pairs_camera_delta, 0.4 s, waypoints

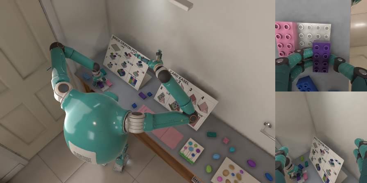R 68 -232 1308, -33 -64 69, 94 -16 30, 126, tips 0 -75 146, 12 74 147, -12 74 147. L -317 -63 1781, 0 50 86, -78 54 -31, 25, tips 0 21 144, 12 -21 145, -12 -21 145. Base. Camera 2281, 2 -52 -85

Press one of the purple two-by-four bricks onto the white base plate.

R: position x=+0 y=-1 z=+0 | L: position x=-1 y=+5 z=+8 rotation rx=-0.4 ry=-0.1 rz=+0.0 grip=-14 thumb thumb_x=+0 thumb_y=-8 thumb_z=-2 index index_x=+0 index_y=+6 index_z=-1 middle middle_x=+0 middle_y=+6 middle_z=-1 | base forward=+0 left=+0 turn_left=+0.0
